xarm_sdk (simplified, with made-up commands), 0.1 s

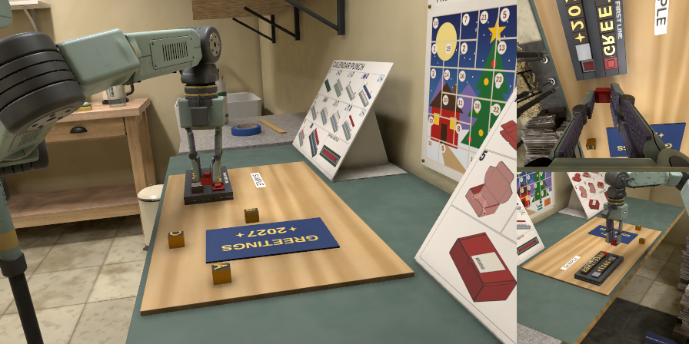R 582 0 945, -4 0 -100, 99 -15 -4, 25. Camera 584 -831 1177, 12 95 -28, 99 -14 -7
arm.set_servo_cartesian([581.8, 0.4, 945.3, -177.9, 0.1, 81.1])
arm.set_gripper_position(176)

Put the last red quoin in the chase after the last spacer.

arm.set_servo_cartesian([565.2, 30.6, 940.2, -175.0, 0.0, 87.9])
arm.set_gripper_position(150)
